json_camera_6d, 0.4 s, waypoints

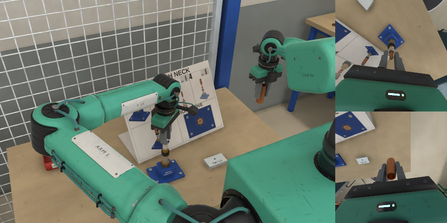R 353 -66 1223, 0 79 62, 91 -26 33, 26. L -7 91 1110, 0 78 62, -47 55 -69, 19. Base. Camera 938, 0 -79 -62
{"right": {"position": [0.353, -0.066, 1.223], "rotation": [-0.425, -0.556, 0.715, 0.905, -0.265, 0.332], "gripper": 0.026}, "left": {"position": [-0.007, 0.091, 1.110], "rotation": [0.880, 0.298, -0.370, -0.475, 0.547, -0.690], "gripper": 0.019}, "base": [0.000, 0.000, 0.000]}

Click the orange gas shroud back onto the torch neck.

{"right": {"position": [0.353, -0.067, 1.223], "rotation": [-0.425, -0.556, 0.714, 0.905, -0.266, 0.331], "gripper": 0.001}, "left": {"position": [-0.007, 0.091, 1.110], "rotation": [0.957, -0.178, 0.230, 0.291, 0.597, -0.748], "gripper": 0.000}, "base": [0.000, 0.000, 0.000]}
